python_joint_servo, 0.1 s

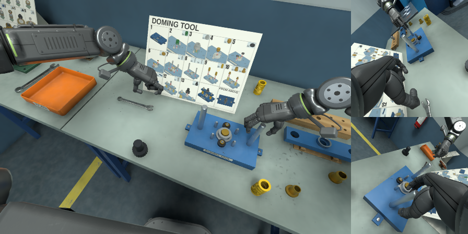R joints 90 67 -100 114 113 -53 -49, 432 -195 117, 0 0 -100, 10 100 0, 46, tips 12 10 104, 20 69 105, 5 68 105, -8 34 54, -18 34 48. L joints 105 50 -117 94 132 -51 -61, 512 169 133, 0 0 -100, -7 100 0, 26, tips 13 -12 90, 13 -66 91, 5 -37 62, -8 -33 55, -18 -33 50. Torso joints 716. Base. Head 9 53. Camera 127 12 548, 59 10 -80, 16 -99 0
right.servo_j([1.572, 1.177, -1.743, 1.990, 1.974, -0.927, -0.849])
right.gripper.move(0.046)
right.move_thumb(0.012, 0.010, 0.104)
right.move_index(0.020, 0.069, 0.105)
right.move_middle(0.005, 0.068, 0.105)
right.move_ring(-0.008, 0.034, 0.054)
right.move_little(-0.018, 0.034, 0.048)
left.servo_j([1.824, 0.874, -2.040, 1.647, 2.295, -0.886, -1.069])
left.gripper.move(0.026)
left.move_thumb(0.013, -0.012, 0.090)
left.move_index(0.013, -0.066, 0.091)
left.move_middle(0.005, -0.037, 0.062)
left.move_ring(-0.008, -0.033, 0.055)
left.move_little(-0.018, -0.033, 0.050)
torso.move(0.716)
base.move(0.000, 0.000, 0.000)
head.move(0.164, 0.930)

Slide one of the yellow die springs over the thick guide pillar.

right.servo_j([1.580, 1.180, -1.738, 1.992, 1.979, -0.937, -0.846])
right.move_thumb(0.013, 0.009, 0.105)
right.move_ring(-0.008, 0.034, 0.055)
right.move_little(-0.018, 0.034, 0.049)
left.move_thumb(0.013, -0.013, 0.090)
left.move_index(0.014, -0.066, 0.091)
left.move_ring(-0.009, -0.033, 0.055)
